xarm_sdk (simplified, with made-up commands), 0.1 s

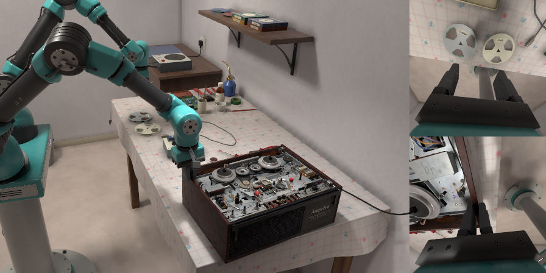R 639 -458 158, 6 -1 -100, -98 -18 -6, 10. L 589 293 187, 0 0 -100, 12 -99 0, 70. Camera 389 -1438 825, 26 85 -46, 96 -28 2
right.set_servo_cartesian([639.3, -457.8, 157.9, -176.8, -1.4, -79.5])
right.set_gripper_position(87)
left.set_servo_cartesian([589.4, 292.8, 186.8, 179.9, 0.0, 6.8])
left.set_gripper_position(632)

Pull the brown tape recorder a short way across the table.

right.set_servo_cartesian([637.7, -458.4, 158.9, -176.8, -1.4, -79.6])
right.set_gripper_position(0)
left.set_servo_cartesian([588.7, 292.6, 187.5, 179.9, -0.1, 6.8])
